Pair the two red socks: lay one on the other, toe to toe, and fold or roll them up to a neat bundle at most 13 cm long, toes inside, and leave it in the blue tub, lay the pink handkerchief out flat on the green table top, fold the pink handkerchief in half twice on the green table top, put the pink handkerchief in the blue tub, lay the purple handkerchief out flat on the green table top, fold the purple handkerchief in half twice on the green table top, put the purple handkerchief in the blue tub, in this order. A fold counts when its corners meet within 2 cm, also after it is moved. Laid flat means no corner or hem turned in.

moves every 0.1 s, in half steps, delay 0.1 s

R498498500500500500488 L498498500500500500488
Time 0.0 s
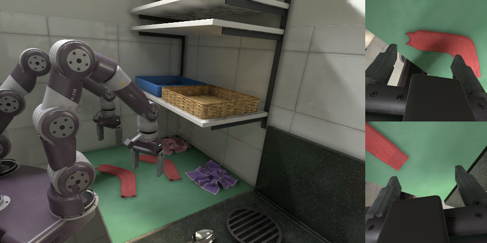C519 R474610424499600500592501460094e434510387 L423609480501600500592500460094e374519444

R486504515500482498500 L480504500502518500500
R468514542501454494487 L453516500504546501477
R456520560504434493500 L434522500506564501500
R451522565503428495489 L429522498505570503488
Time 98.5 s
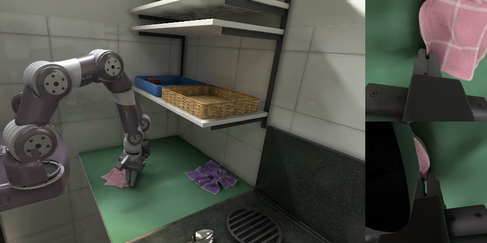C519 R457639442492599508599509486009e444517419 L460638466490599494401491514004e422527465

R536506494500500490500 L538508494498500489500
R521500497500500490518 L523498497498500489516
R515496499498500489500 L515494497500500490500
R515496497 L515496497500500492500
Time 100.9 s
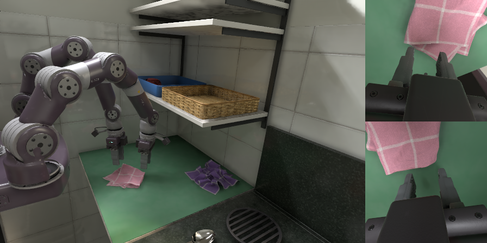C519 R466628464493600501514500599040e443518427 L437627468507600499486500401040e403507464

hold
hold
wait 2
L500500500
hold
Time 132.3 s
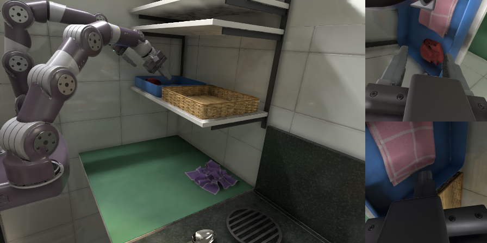C519 R488539514559571539559429540000e427502427 L451517520567564537447577464060e356481458

R526544532
R516542520
R510538510
R505528503500500500500
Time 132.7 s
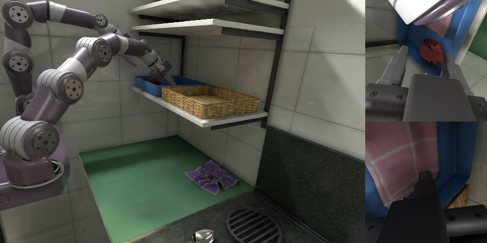C519 R492548519559570540558429539000e430508433 L450516520567564537447577464060e356481458

R502516498
R498512498
R498510498
R498506498
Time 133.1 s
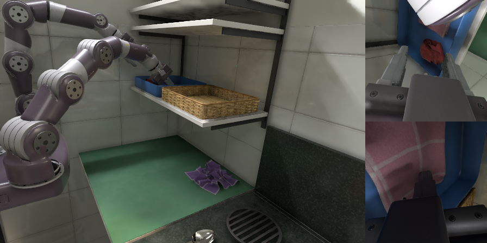C519 R492552520559571539559429539000e430509433 L450516520567564537447577464060e356481458

hold
hold
R499502496
R499504496
R498506498
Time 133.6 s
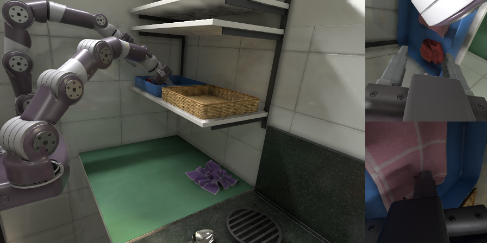C519 R492552519559570540558429539000e430509433 L450516520567564537447577464060e356481458

R500508498
hold
hold
R500506498
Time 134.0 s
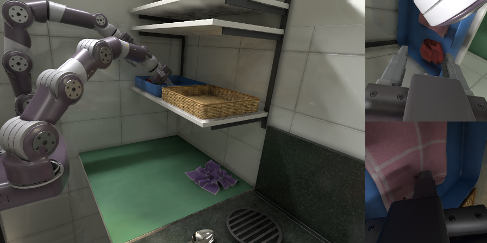C519 R492552520559570540558429539000e430509433 L450516520567564537447577464060e356481458

R499504496
R502502490
R503502484
R504502480
R504502480 L499498496
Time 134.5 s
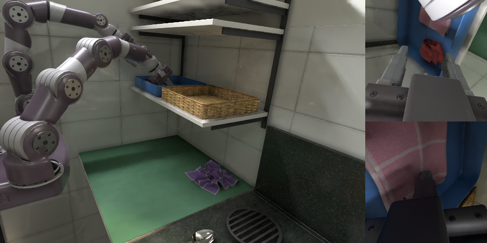C519 R493552518559570540558429539000e430507431 L450517520567564537447577464060e356481458

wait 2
R499502496
hold
R499500496
R493480492
